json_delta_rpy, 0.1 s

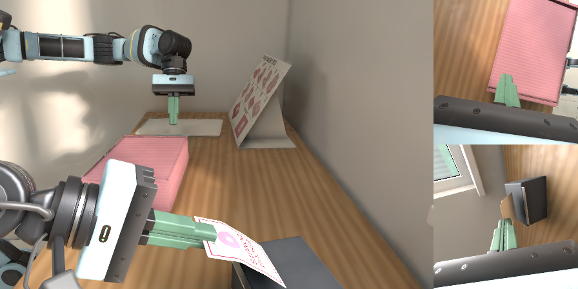R 706 -432 149, 90 23 -37, -36 -9 -93, 0. L 615 90 133, -1 -45 -89, -100 3 0, 0. Base. Camera 714 -726 368, 2 94 -35, 100 -2 0

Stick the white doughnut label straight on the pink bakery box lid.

{}
